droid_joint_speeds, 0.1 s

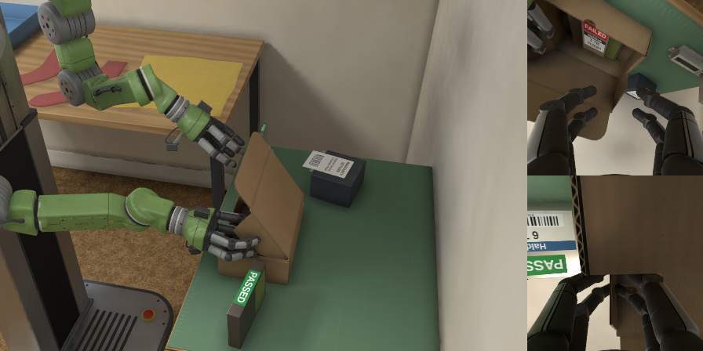R joints -23 -20 5 98 -74 -27 2, 547 -109 107, 99 -1 -17, 2 100 2, 0, tips 19 -11 146, 18 2 145, -18 5 145, -18 -8 147. L joints -32 -30 22 126 -2 -87 -10, 459 90 189, 79 3 -61, -28 91 -32, 56, tips 19 37 147, 18 -34 147, -18 -34 147, -18 35 147. Torso joints 763. Base. Camera 734 -949 978, -15 77 -63, 98 20 1

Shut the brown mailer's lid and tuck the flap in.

[0.00, 0.00, 0.00, 0.00, 0.00, 0.00, 0.00, 1.00, 0.000, 0.000, 0.000, 0.000, 0.000, 0.000, 0.000, 0.000, 0.000, 0.000, 0.000, 0.000, -0.25, 0.16, 0.32, -0.10, 0.33, -0.83, 1.28, 0.52, 0.000, 0.000, 0.000, 0.000, 0.000, 0.000, 0.000, 0.000, 0.000, 0.000, 0.000, 0.000, 0.000, 0.000, 0.000, 0.00]
